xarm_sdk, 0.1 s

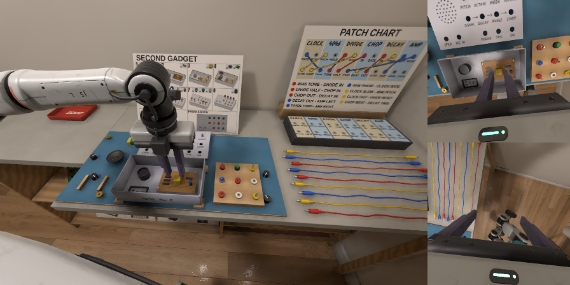R 300 -386 254, 0 0 -100, -94 -33 0, 128. L 375 210 75, 0 0 -100, 25 -97 0, 27. Base. Camera 148 24 459, 68 21 -70, 30 -95 0
right.set_servo_cartesian([300.3, -386.1, 254.1, 180.0, 0.1, -70.9])
right.set_gripper_position(850)
left.set_servo_cartesian([375.0, 210.0, 75.1, 180.0, -0.2, 14.7])
left.set_gripper_position(180)
base.move(0.0, 0.0, 0.0)

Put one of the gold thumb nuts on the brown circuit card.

right.set_servo_cartesian([300.3, -386.0, 254.1, 180.0, 0.1, -70.9])
left.set_servo_cartesian([367.7, 224.3, 91.3, 180.1, 0.0, 29.2])
base.move(-0.1, 0.0, 0.0)
